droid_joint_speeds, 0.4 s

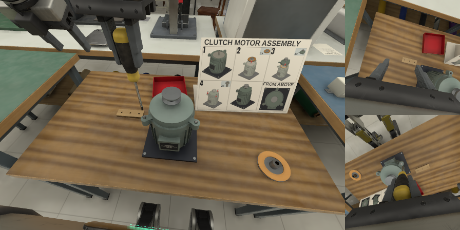R joints 115 -9 -83 72 -67 101 -85, 358 119 353, 0 -1 -100, 18 98 -1, 29. L joints 109 69 -86 110 -93 90 43, 467 321 319, 41 2 -91, 4 -100 0, 70. Torso joints 362. Base. Head 6 51. Camera 116 8 490, 63 7 -78, 11 -99 0

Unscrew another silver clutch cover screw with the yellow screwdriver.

[0.16, -0.14, -0.24, -0.52, 0.18, -0.02, 1.65, 1.00, 0.00, 0.00, 0.00, 0.00, 0.00, 0.01, 0.00, 0.37, -0.002, 0.000, 0.000, 0.000, 0.00, 0.00]
